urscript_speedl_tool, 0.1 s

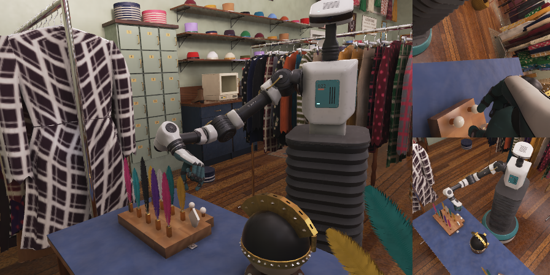R -68 388 961, -10 92 -39, 97 0 -25, 13, tips 16 26 124, 16 65 124, 6 44 74, -10 40 65, -21 39 59. Base. Camera 506, -1 21 98, 100 5 0

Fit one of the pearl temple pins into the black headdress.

speedl(in_tool([0.021, -0.008, 0.061, -0.08, -0.04, -0.17]), a=5)
rq_move(211)
set_thumb([-0.007, -0.104, 0.032])
set_index([-0.015, 0.113, 0.031])
set_middle([0.000, 0.002, 0.024])
set_ring([-0.002, -0.001, 0.024])
set_little([-0.002, 0.002, 0.023])
set_base([0.000, 0.000, 0.00])
